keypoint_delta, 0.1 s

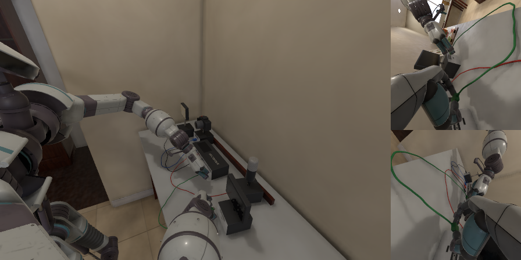R 73 729 507, 56 81 19, -27 -4 96, 5, tips 23 39 133, 34 73 135, 9 56 78. L 55 730 736, 56 81 18, -36 4 93, 6, tips 22 -39 132, 27 -75 135, 9 -56 78. Base. Camera 805, 0 51 86, 100 1 0

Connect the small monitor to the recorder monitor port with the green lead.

R505502502498500506501500496t504513494i495488493m500500499 L504503504502500493498500503t503485493i503515491m500500500 B500500500
